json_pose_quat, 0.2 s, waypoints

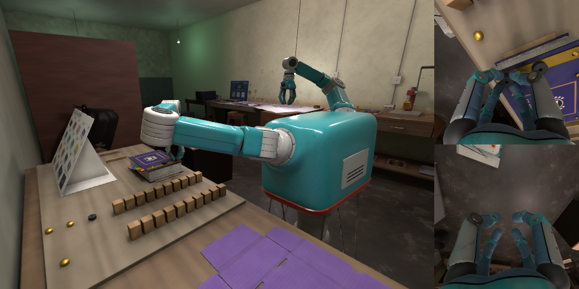R 389 -292 274, 0 -1 -100, 89 -46 0, 28, tips 0 -21 123, 21 0 123, 0 21 124, -21 0 123. L 428 409 85, -1 -1 -100, -45 89 0, 16, tips 0 15 123, 15 0 123, 0 -14 123, -15 0 122. Base. Camera -369 755 410, 78 -56 -30, -59 -81 -1
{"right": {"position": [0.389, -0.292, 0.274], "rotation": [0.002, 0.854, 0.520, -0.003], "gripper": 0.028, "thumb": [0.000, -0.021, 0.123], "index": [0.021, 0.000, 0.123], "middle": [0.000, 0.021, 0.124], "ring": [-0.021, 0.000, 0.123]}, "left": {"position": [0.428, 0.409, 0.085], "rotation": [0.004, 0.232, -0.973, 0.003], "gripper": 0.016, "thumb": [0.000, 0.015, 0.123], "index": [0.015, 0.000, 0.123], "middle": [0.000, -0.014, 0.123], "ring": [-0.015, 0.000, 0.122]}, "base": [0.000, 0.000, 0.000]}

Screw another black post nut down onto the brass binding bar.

{"right": {"position": [0.389, -0.293, 0.273], "rotation": [-0.001, 0.855, 0.519, -0.001], "thumb": [0.000, -0.020, 0.123], "middle": [0.000, 0.020, 0.124]}, "left": {"position": [0.427, 0.408, 0.085], "rotation": [0.001, -0.008, -1.000, 0.005], "gripper": 0.001, "thumb": [0.000, 0.002, 0.116], "index": [-0.001, 0.000, 0.114], "middle": [0.000, 0.002, 0.113], "ring": [0.001, 0.000, 0.115]}, "base": [-0.001, 0.000, 0.001]}
